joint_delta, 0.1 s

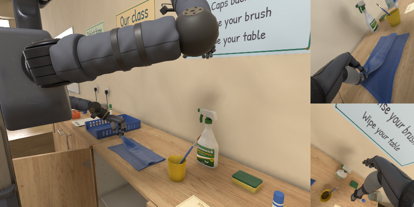R joints 101 49 -65 99 75 -97 46, 561 -240 1315, 0 0 -100, 100 0 0, 96, tips 15 -12 123, 21 106 124, 4 106 125, -13 107 122, -28 104 102. L joints 10 61 -44 116 41 -26 12, 445 200 884, 19 -18 -97, -76 60 -26, 0, tips 16 -36 125, 17 -51 126, 6 -45 63, -10 -43 56, -22 -42 51. Torso joints 785. Camera -18 -729 1283, 60 78 -21, 79 -61 -2

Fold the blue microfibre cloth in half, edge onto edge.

R500500500500499500500500 L457536472480509627454500t502476490i505524489m500501501r500500500l500500500
